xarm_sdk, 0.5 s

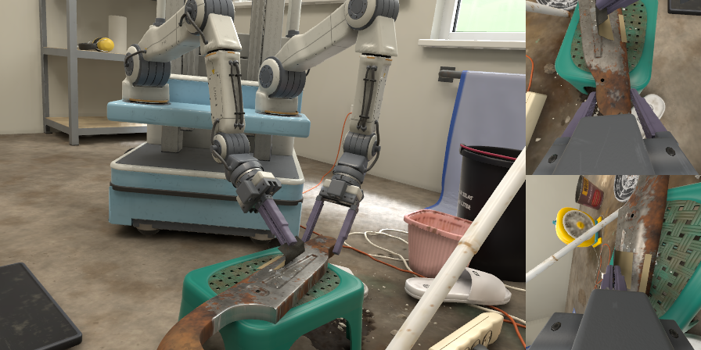R 769 206 213, 66 52 -54, -27 -51 -82, 2. L 645 289 163, 47 -33 -82, -55 -83 1, 62. Camera 1496 141 512, -97 1 -24, -1 100 9
right.set_servo_cartesian([768.6, 206.1, 212.7, -123.4, -11.1, -44.5])
right.set_gripper_position(17)
left.set_servo_cartesian([645.0, 289.2, 163.4, 179.0, -35.0, -32.8])
left.set_gripper_position(663)

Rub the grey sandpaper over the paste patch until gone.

right.set_servo_cartesian([766.9, 202.4, 230.6, -123.4, -11.1, -44.9])
right.set_gripper_position(40)
left.set_servo_cartesian([645.6, 288.9, 161.8, 179.6, -34.9, -33.5])
left.set_gripper_position(625)
